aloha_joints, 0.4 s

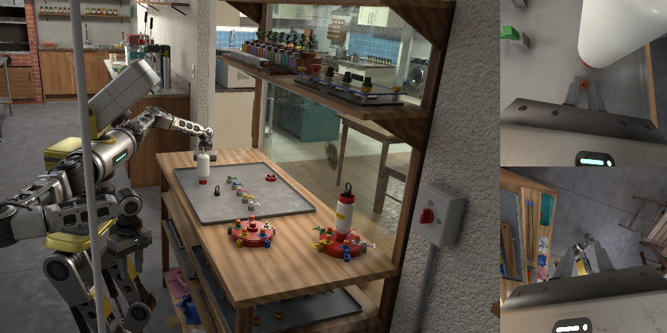R joints 102 93 -98 130 -88 93 -113, 297 -362 101, 0 0 -100, -50 -87 0, 37. L joints 68 99 -93 68 -47 82 -118, 263 577 24, 12 -52 -85, -97 -23 1, 16. Torso joints 420. Base. Camera 736 -1314 796, -12 93 -35, 99 15 5
[1.185, 1.725, -1.626, 1.181, -0.812, 1.437, -2.064, 0.14, 1.779, 1.616, -1.707, 2.267, -1.532, 1.632, -1.965, 0.33, 0.420, 0.000, 0.000, 0.000]

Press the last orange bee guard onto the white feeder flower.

[1.226, 1.646, -1.467, 1.120, -0.909, 1.561, -1.932, 0.07, 1.778, 1.613, -1.708, 2.265, -1.532, 1.631, -1.965, 0.33, 0.420, 0.000, 0.000, 0.000]
